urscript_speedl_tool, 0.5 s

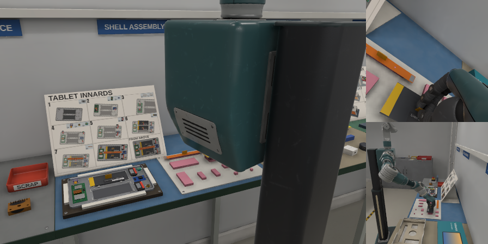R 142 485 1018, 0 100 0, -36 0 93, 0, tips 15 39 124, 24 51 125, 6 52 125, -9 40 57, -21 40 52. Base. Camera 530, 0 35 94, 100 0 0

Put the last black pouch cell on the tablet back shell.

speedl(in_tool([0.177, -0.042, -0.030, -0.03, 0.00, 0.00]), a=5)
rq_move(255)
set_thumb([0.000, 0.000, 0.000])
set_index([0.000, 0.000, 0.000])
set_middle([0.000, 0.000, 0.000])
set_ring([-0.002, 0.001, -0.001])
set_little([0.000, 0.000, 0.000])
set_base([0.000, 0.000, 0.000])
